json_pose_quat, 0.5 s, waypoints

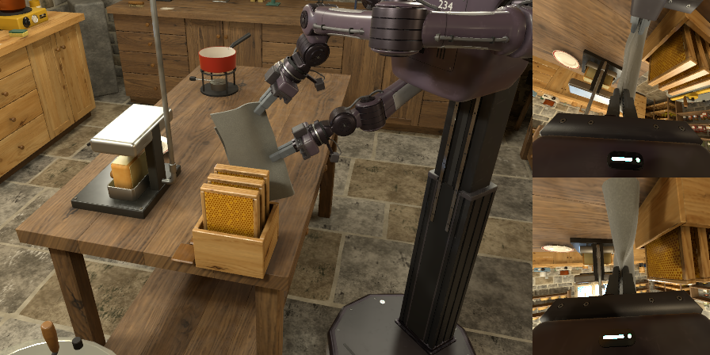R 389 -245 1021, 79 -39 -48, 44 90 -1, 5. L 425 -264 1163, 52 -36 -77, 40 90 -15, 5. Camera 1003 752 1681, -43 -73 -53, -86 51 0
{"right": {"position": [0.389, -0.245, 1.021], "rotation": [0.498, 0.193, 0.837, -0.120], "gripper": 0.005}, "left": {"position": [0.425, -0.264, 1.163], "rotation": [0.306, 0.171, 0.926, -0.139], "gripper": 0.005}}

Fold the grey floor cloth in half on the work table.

{"right": {"rotation": [0.498, 0.191, 0.837, -0.120], "gripper": 0.002}, "left": {"position": [0.425, -0.265, 1.164], "rotation": [0.305, 0.174, 0.926, -0.137], "gripper": 0.003}}
